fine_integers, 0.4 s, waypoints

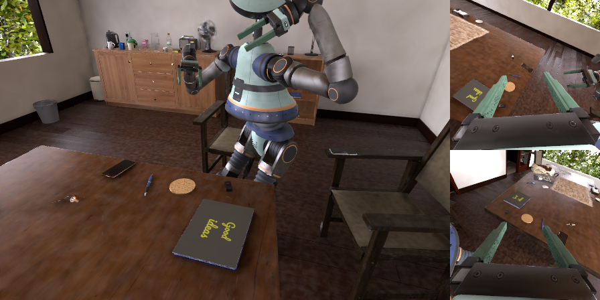R 365 -39 313, 33 83 -45, 94 -32 11, 80. L 301 307 514, 79 -37 -49, -25 -92 28, 80. Camera 789 1082 608, -42 -78 -47, -88 47 0
36485,-3852,31345,-18180,-14046,-12250,8000,30122,30665,51400,24250,-1274,13164,8000

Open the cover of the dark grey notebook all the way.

36510,-3821,31333,-18178,-14047,-12239,8000,39848,36773,42348,25389,4200,10568,8000
